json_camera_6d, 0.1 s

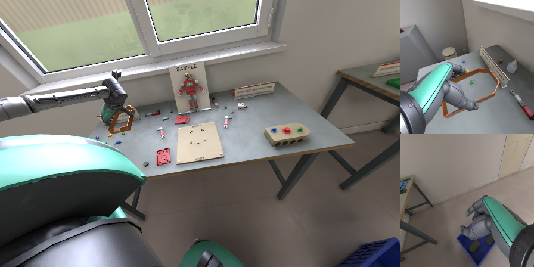R 668 164 85, 51 8 86, 80 33 -50, 16, tips 15 25 124, 15 69 126, 7 43 74, -10 40 66, -21 39 60. L -378 -82 645, 8 31 95, 99 -16 -3, 82, tips 16 0 125, 21 -97 126, 4 -98 125, -13 -96 122, -28 -98 106. Base. Head 40 34. Camera 464, -14 -71 -69
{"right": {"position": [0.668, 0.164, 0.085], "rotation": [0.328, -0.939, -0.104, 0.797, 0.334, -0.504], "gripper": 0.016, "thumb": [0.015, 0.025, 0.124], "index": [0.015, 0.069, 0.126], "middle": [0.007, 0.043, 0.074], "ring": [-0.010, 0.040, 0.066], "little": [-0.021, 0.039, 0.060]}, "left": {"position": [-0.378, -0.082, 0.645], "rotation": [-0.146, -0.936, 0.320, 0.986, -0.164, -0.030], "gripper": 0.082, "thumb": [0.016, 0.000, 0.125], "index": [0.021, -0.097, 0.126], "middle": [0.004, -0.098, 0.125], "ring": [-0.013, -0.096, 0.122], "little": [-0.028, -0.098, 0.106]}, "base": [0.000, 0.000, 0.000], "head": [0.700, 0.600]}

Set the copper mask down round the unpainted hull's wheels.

{"right": {"position": [0.668, 0.164, 0.084], "rotation": [0.327, -0.939, -0.104, 0.797, 0.334, -0.503], "gripper": 0.016, "thumb": [0.015, 0.025, 0.124], "index": [0.015, 0.068, 0.126], "middle": [0.007, 0.043, 0.074], "ring": [-0.010, 0.040, 0.066], "little": [-0.022, 0.039, 0.059]}, "left": {"position": [-0.319, -0.081, 0.630], "rotation": [-0.030, -0.950, 0.311, 0.990, -0.072, -0.124], "gripper": 0.068, "thumb": [0.015, -0.011, 0.126], "index": [0.021, -0.092, 0.127], "middle": [0.004, -0.096, 0.125], "ring": [-0.013, -0.094, 0.122], "little": [-0.028, -0.098, 0.106]}, "base": [0.000, 0.000, 0.000], "head": [0.699, 0.600]}
